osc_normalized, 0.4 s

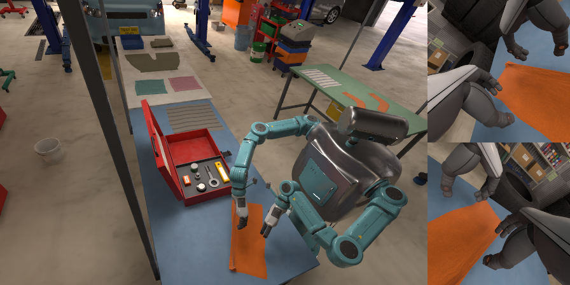R 592 26 112, -1 0 -100, 25 97 0, 52, tips 15 13 125, 21 81 125, 4 80 125. L 492 102 111, 0 0 -100, -78 -62 0, 53, tips 15 -13 124, 21 -81 125, 4 -80 125. Base. Camera 952 390 1030, -32 -66 -68, -93 36 9

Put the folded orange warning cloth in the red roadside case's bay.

[-0.012, 0.072, -0.002, -0.002, -0.009, 0.168, -0.10, 0.000, 0.000, 0.000, 0.000, 0.000, 0.000, 0.000, 0.000, 0.000, -0.035, -0.037, -0.001, 0.000, 0.009, 0.105, -0.10, 0.000, 0.000, 0.000, 0.000, 0.000, 0.000, 0.000, 0.000, 0.000, 0.000, 0.000, 0.000]
